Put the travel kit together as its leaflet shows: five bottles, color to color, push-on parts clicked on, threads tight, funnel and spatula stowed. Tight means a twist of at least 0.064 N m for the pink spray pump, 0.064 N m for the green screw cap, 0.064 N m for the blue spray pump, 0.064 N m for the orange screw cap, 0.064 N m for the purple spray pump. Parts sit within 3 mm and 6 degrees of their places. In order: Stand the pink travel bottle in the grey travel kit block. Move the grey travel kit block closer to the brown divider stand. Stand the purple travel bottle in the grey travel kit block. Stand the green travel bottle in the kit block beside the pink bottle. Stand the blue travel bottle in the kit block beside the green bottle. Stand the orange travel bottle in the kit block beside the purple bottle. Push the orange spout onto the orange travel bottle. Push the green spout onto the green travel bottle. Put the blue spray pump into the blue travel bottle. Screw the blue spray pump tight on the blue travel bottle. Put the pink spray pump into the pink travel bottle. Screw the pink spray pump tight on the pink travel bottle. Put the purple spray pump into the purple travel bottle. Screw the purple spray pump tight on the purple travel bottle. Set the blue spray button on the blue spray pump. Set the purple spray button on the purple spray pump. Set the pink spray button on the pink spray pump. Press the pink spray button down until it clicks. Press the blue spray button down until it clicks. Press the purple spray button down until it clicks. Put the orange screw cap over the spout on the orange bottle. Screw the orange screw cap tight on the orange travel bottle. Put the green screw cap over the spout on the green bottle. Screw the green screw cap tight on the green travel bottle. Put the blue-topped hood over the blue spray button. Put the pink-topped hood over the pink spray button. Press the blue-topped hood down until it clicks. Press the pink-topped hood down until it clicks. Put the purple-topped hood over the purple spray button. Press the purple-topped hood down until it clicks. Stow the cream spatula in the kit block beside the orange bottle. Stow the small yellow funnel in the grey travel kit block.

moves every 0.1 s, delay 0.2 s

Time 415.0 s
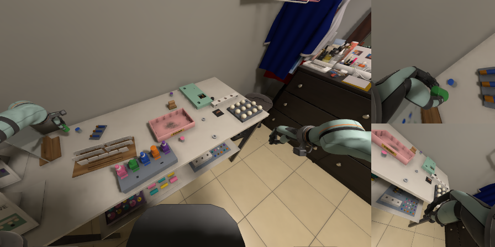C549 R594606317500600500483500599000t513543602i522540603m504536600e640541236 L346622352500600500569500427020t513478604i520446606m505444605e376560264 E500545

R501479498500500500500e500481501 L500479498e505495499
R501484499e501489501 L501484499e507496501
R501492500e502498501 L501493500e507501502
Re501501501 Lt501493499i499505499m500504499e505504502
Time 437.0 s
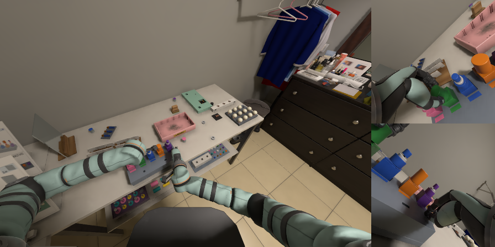C547 R490653337490582557486442581000t512539601i521538604m503542605e567619267 L446639325501600500565500424023t513479605i520443606m506443605e395593272 E500545

Lt500493498i499504499m500501499
Lt501489498i499504499m500501499
Lt501491498m500502499
Rt501500500 L500499500500507500500i500505499m500503499
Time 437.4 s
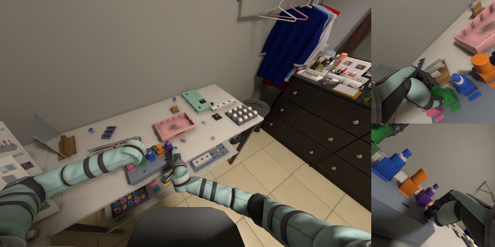C547 R490653337490582557486442581000t512540602i520540605m505543606e567619267 L446639325501600500565500424022t513480604i520445605m506445605e395593272 E500545

L500499500500517500500
L501499499500529500500
L501499499500538500500t500491498i499506498
L500499500500543500500t500490498m499504499
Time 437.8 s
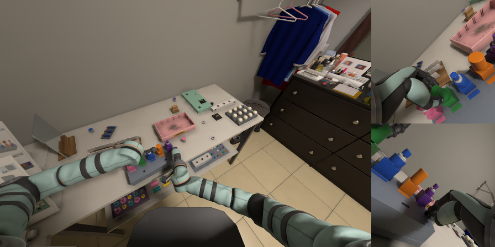C547 R490653337490582557486442581000t512540602i520540605m506543606e567619267 L446639325500600500550500413021t513478604i520445606m506445605e389588270 E500545

L500499500500544500500t501489497i499507498
L501499499500544500500e482462495
L501499499499544499500
L500499499498544499500m500504498
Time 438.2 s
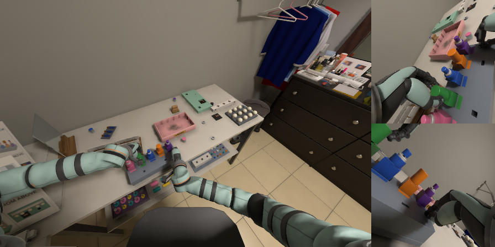C547 R490653337490582557486442581000t512540602i520540605m506543606e567619267 L446639325499600500496500400020t513478604i520445605m505445605e382577267 E500545

R501502500 L501499499499544499500
L501499500500539499500e506463523
L500499501500533499500e509468524
L499499502500531500500e507490514
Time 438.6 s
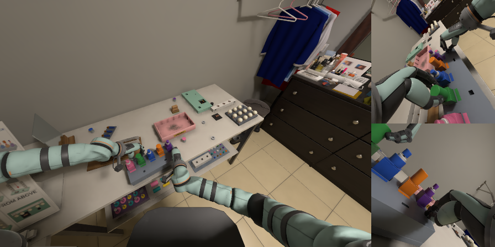C547 R490653337490582557486442581000t512540602i520539605m506543606e567619267 L446639325499600499434499425020t513477604i521445605m505445605e378561270 E500545

L500499501500535501500
L501499499500541500500
L501499499499544499500t499490498
L501498499499545499500
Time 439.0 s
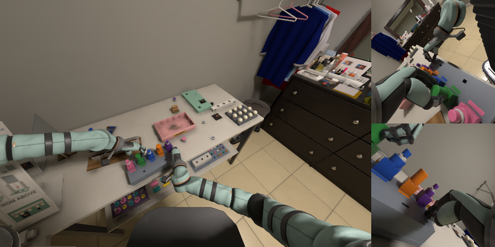C547 R490653337490582557486442581000t512540602i520539605m506543606e567619267 L445639325499600500406499467020t514478604i521445605m505445604e381555276 E500545

L502499499500544500500
L502499499500544500500
L501499499500544501500
L501499499500543501500
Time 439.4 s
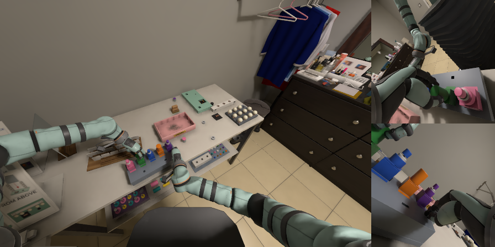C547 R490653337490582557486442581000t512540602i520539605m506543606e567619267 L446639325501600500406501534020t513478604i521445605m505445604e387563283 E500545

L501498499500535501500
L500499499500525501500t500492498i499505499m501503499e516498514
L500499499500514501500t500497500i499502500m500501500
L501498500500505501500t500501500i500499500m500499500
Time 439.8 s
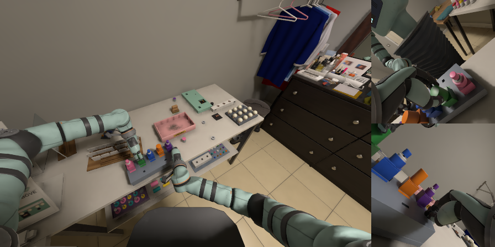C547 R490653337490582557486442581000t512540602i520539605m506543606e567619266 L446639325501600500443501582020t513478604i521445605m505445604e397566292 E500545

L501499499t500501500i500499500
Lt500501500i500498500m500498500
Lt500502500i500498500m500497500
Lt500503500i500497500m500497500
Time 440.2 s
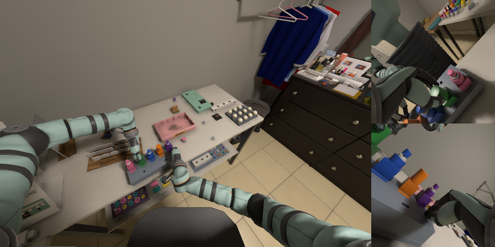C547 R490653337490582557486442581000t512540602i520539605m506543606e567619267 L446639325500600499454501589023t513480605i521444606m505444605e400565295 E500545

hold
Lt500501500i500497500
Lm500499500
hold
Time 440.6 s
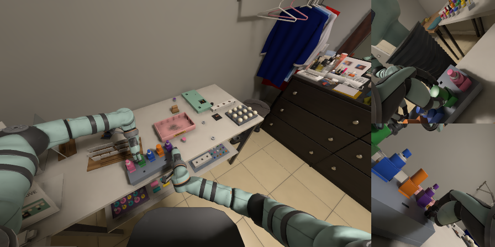C547 R490653337490582557486442581000t512540602i520539605m506543606e567619267 L446639325500600499454500589029t513482605i521441606m505441605e400565295 E500545

Li499500500
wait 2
L500499500500490500500
L500499500501478500500
L500499499501465500500
L501498499500456499500
